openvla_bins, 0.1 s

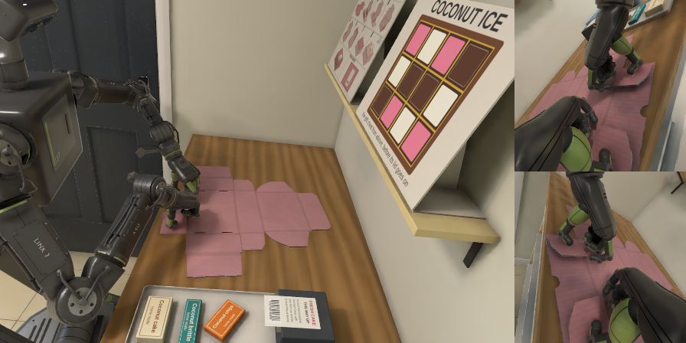R -226 149 1066, -5 82 58, 61 -43 66, 28, tips 16 17 106, 16 76 108, 7 44 75, -10 40 66, -21 39 59. L -241 87 1165, -3 88 47, -79 -30 53, 28, tips 16 -17 107, 16 -76 107, 6 -43 74, -10 -40 66, -21 -39 60. Base. Camera 706, 10 -85 -51

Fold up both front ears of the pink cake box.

130 120 116 128 123 125 75 128 129 128 128 128 128 128 128 128 128 128 128 128 128 128 129 113 126 128 133 130 75 128 128 128 128 128 128 128 128 128 128 128 128 128 128 128 128 128 128
